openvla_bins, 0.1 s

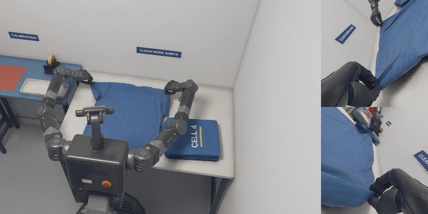R 55 -94 2146, -19 35 92, -89 -46 -1, 0, tips 18 42 123, 25 56 126, 5 53 126, -13 47 121, -28 49 110. L -494 -163 2164, 21 39 90, -96 27 10, 0, tips 17 -47 121, 21 -59 126, 4 -54 124, -12 -51 122, -28 -53 109. Base. Camera 2444, 4 -65 -76

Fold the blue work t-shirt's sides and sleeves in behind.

129 127 127 131 127 130 0 128 128 128 128 128 128 128 128 128 128 128 128 128 128 128 125 126 127 127 130 125 0 128 128 128 128 128 128 128 128 128 128 128 128 128 128 128 128 128 128
